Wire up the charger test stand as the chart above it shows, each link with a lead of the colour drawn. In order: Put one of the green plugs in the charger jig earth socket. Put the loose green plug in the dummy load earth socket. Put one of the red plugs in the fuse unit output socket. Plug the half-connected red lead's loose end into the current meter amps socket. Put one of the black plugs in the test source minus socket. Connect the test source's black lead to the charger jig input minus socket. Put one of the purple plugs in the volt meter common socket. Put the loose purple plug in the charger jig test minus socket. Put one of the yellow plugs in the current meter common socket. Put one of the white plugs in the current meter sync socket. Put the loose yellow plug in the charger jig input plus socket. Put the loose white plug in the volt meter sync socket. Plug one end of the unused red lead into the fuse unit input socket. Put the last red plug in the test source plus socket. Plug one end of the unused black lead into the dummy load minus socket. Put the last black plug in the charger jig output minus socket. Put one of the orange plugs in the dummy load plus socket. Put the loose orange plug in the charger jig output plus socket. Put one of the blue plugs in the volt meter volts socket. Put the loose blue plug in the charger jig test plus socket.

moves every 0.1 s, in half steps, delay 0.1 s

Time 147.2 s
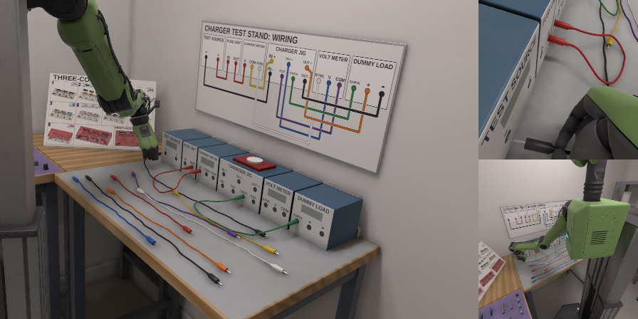C518 R433626620501591541548536420000t517538606i519554608m506545565r490542557e418556550

R505500503500502500500
R507498506
R507498506
R505500505
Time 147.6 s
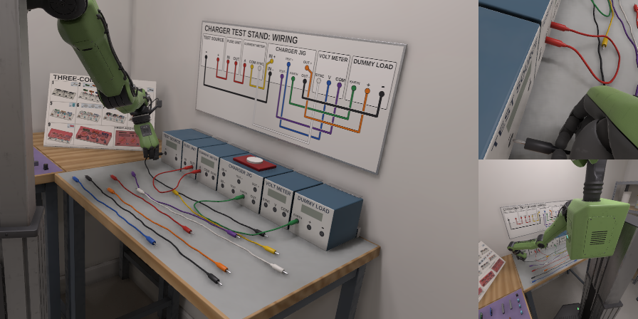C518 R435626620502591541547535419000t517538606i519554608m506545565r490542557e418554552

hold
hold
hold
R509498508
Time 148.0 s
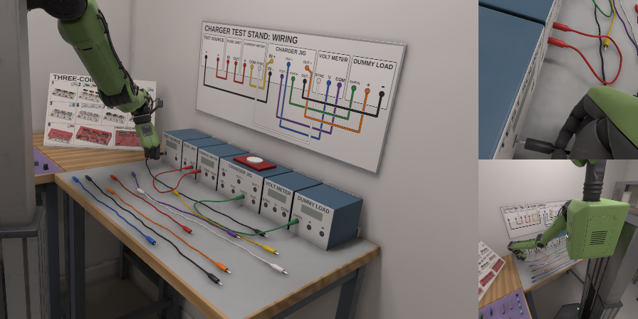C518 R435626621502591541547535419000t517538606i519554608m506545565r490542557e418554552

R516498513498500502500
R517498518i501496498
R515498515t501505498i501495498m500500499
R517496516502500500500r500501499
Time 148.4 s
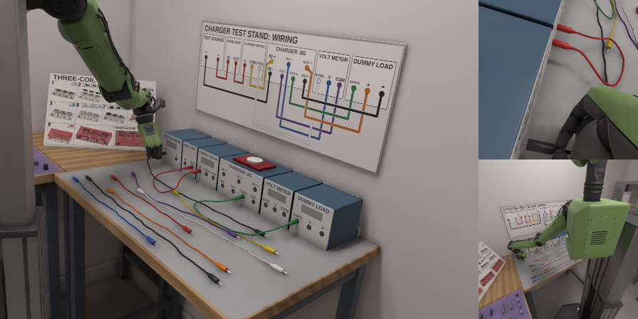C518 R437626623501592540547535419000t516538606i519554608m506545565r490542557e418550556

R519496516t503506498i501493497m500500498
R517496516502500500500t503507497i501493496
R515494515i501491495r500500499
R513496515502500500500t505507497
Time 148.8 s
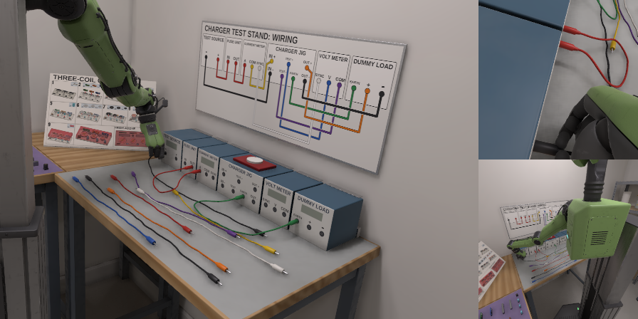C518 R438626624500592540547535419000t513539606i519555609m506545563r490543557e418548558

R512496513
R505498505
R498500498500500498500
R496500497
